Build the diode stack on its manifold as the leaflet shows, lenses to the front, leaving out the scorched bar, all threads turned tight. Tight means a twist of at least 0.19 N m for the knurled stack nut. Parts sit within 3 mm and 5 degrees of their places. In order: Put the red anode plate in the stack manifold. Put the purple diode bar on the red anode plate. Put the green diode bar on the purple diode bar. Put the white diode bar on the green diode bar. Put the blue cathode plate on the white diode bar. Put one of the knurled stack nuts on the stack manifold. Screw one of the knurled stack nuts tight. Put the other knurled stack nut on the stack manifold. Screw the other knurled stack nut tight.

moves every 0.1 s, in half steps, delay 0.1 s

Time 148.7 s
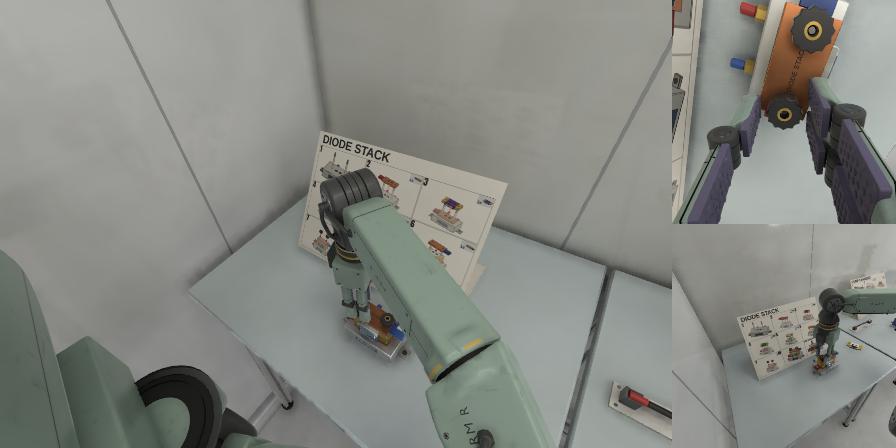C542 R499629337500600500462500407034e525577251

hold
R500482500
R498460499500500500516
R491434490
R481420476
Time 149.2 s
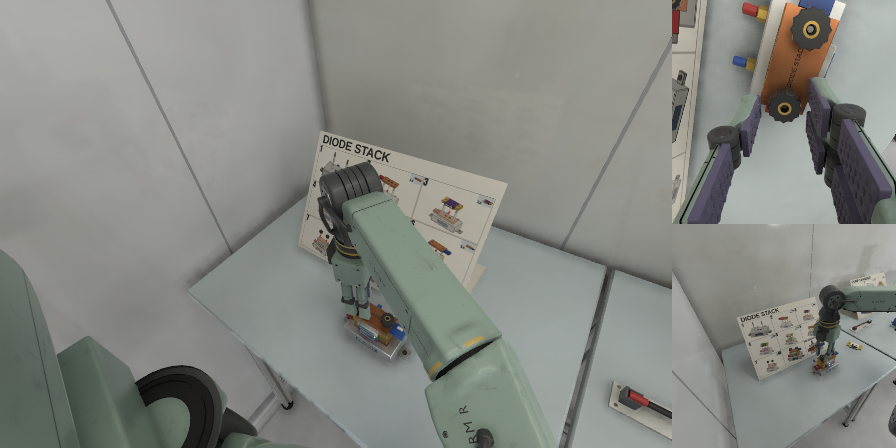C542 R499625337500600500462500407035e524575251

R468426457e480480472
R454444446e482490463
R454462444
R462474452
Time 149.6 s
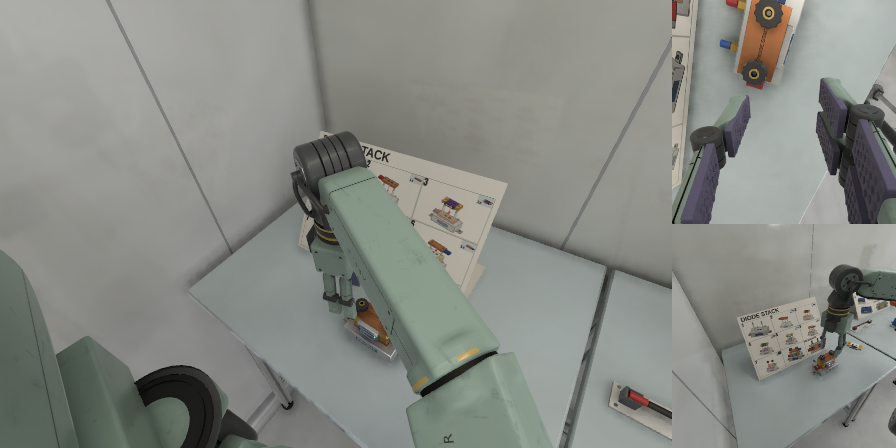C542 R493611329501600500463501407050e520571246

R472484466
R482492480
hold
R497500497
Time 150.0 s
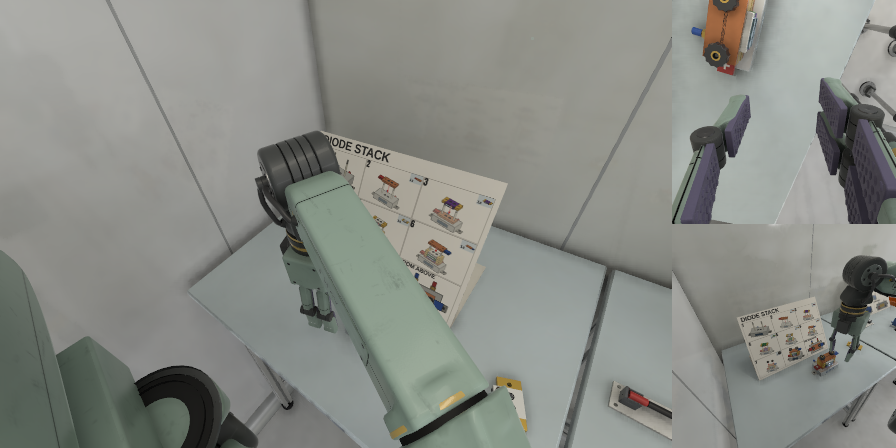C542 R487606322501600500463501407050e517570240

hold
hold
hold
hold
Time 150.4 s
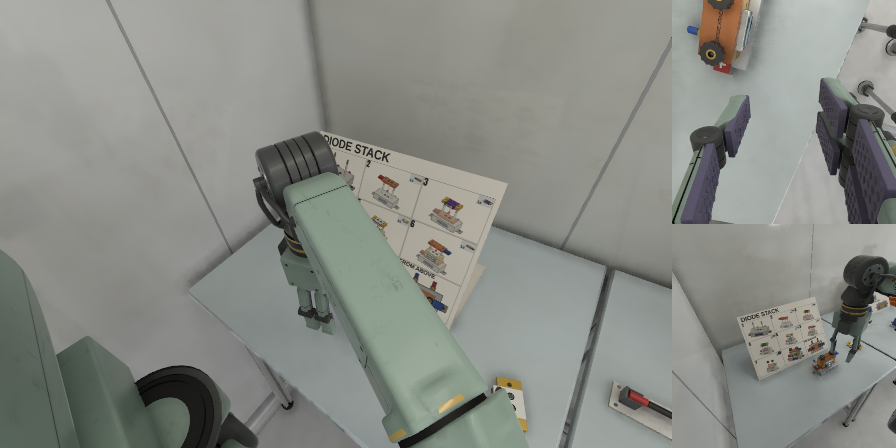C542 R486606321500600500463500407050e517570240

hold
hold
hold
hold
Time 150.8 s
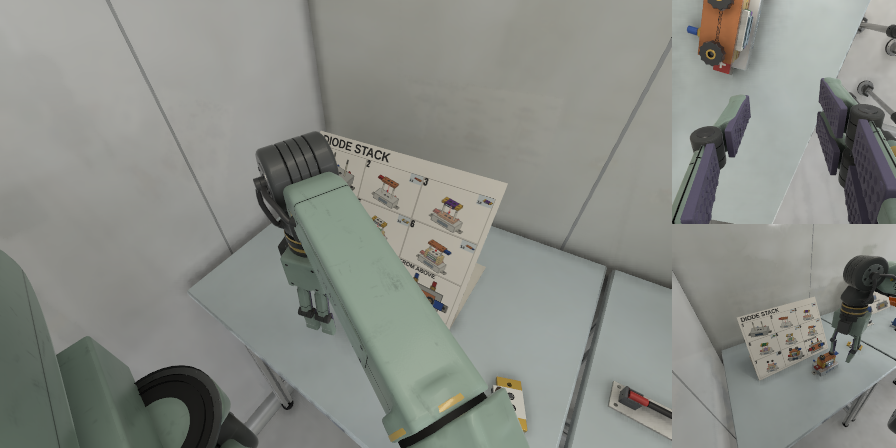C542 R486606321500600500463500407050e517570240

done
